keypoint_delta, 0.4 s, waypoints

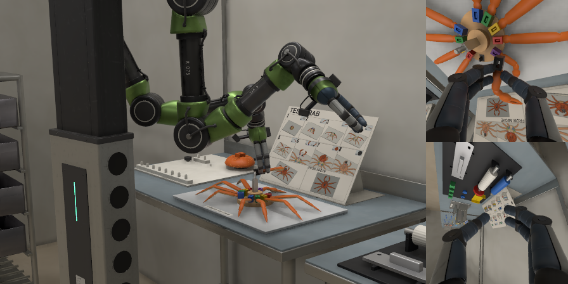R 347 240 1471, 68 71 -21, 26 3 97, 25, tips 0 -21 145, 12 20 147, -12 21 147. L 154 452 1934, 14 96 -23, -3 23 97, 8, tips 0 13 145, 12 -11 145, -12 -12 146. Base. Camera 1436, 0 18 98, 100 2 0

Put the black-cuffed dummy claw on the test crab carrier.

R499500500501500500501500500t500500499i500500500m500500500 L564534454447495467450495485t500479490i500515493m500517492 B500500500
